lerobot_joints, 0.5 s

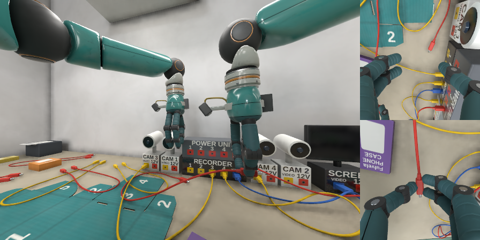R joints 122 53 -94 109 105 -78 87, 437 -90 973, 2 -7 -100, 99 -16 3, 6, tips 0 -12 144, 12 11 146, -12 11 146. L joints 112 39 -79 65 105 -90 -139, 575 62 993, -5 -7 -100, 99 -17 -4, 57, tips 0 38 146, 12 -36 147, -12 -36 147. Torso joints 447. Base. Head 7 0. Camera 194 10 1062, 99 12 0, 12 -99 0
{"right_j1.pos": 122.1, "right_j2.pos": 52.9, "right_j3.pos": -94.4, "right_j4.pos": 108.7, "right_j5.pos": 105.3, "right_j6.pos": -78.3, "right_j7.pos": 86.9, "right_grip.pos": 5, "right_thumb_x.pos": 0.0, "right_thumb_y.pos": -12.2, "right_thumb_z.pos": 144.5, "right_index_x.pos": 11.5, "right_index_y.pos": 11.1, "right_index_z.pos": 146.1, "right_middle_x.pos": -11.5, "right_middle_y.pos": 11.0, "right_middle_z.pos": 146.0, "left_j1.pos": 111.6, "left_j2.pos": 38.7, "left_j3.pos": -79.0, "left_j4.pos": 64.7, "left_j5.pos": 104.7, "left_j6.pos": -90.4, "left_j7.pos": -139.5, "left_grip.pos": 45, "left_thumb_x.pos": 0.0, "left_thumb_y.pos": 37.8, "left_thumb_z.pos": 145.7, "left_index_x.pos": 11.5, "left_index_y.pos": -36.2, "left_index_z.pos": 146.6, "left_middle_x.pos": -11.5, "left_middle_y.pos": -36.3, "left_middle_z.pos": 146.7, "t1.pos": 447.4, "forward.pos": 0.0, "left.pos": 0.0, "turn_left.pos": 0.0, "pan.pos": 6.8, "tilt.pos": 0.1}

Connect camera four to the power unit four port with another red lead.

{"right_j1.pos": 121.9, "right_j2.pos": 53.6, "right_j3.pos": -94.2, "right_j4.pos": 109.4, "right_j5.pos": 105.5, "right_j6.pos": -78.7, "right_j7.pos": 86.9, "right_grip.pos": 0, "right_thumb_x.pos": 0.0, "right_thumb_y.pos": 7.0, "right_thumb_z.pos": 134.2, "right_index_x.pos": 11.5, "right_index_y.pos": -3.9, "right_index_z.pos": 139.3, "right_middle_x.pos": -11.5, "right_middle_y.pos": -3.9, "right_middle_z.pos": 139.2, "left_j1.pos": 111.6, "left_j2.pos": 38.2, "left_j3.pos": -79.0, "left_j4.pos": 64.3, "left_j5.pos": 104.6, "left_j6.pos": -90.3, "left_j7.pos": -139.5, "left_grip.pos": 46, "left_thumb_x.pos": 0.0, "left_thumb_y.pos": 38.1, "left_thumb_z.pos": 145.7, "left_index_x.pos": 11.5, "left_index_y.pos": -36.9, "left_index_z.pos": 146.4, "left_middle_x.pos": -11.5, "left_middle_y.pos": -36.6, "left_middle_z.pos": 146.7, "t1.pos": 447.6, "forward.pos": 0.0, "left.pos": 0.0, "turn_left.pos": 0.0, "pan.pos": 6.8, "tilt.pos": 0.1}
